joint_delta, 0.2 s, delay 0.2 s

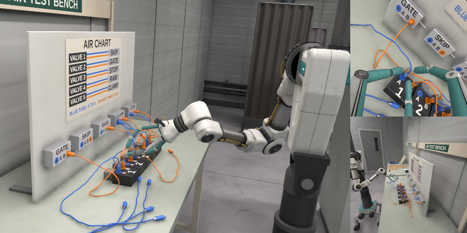R joints 6 32 -38 126 -9 -69 127, 583 -158 145, 81 7 -58, 19 -97 16, 25, tips 0 -19 199, 17 10 200, -16 9 199. Torso joints 486. Base. Camera 183 948 607, 21 -94 -26, -97 -23 7

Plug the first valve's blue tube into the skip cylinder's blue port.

R645506423534662324353501t500500500i500500500m500500500 B500500500
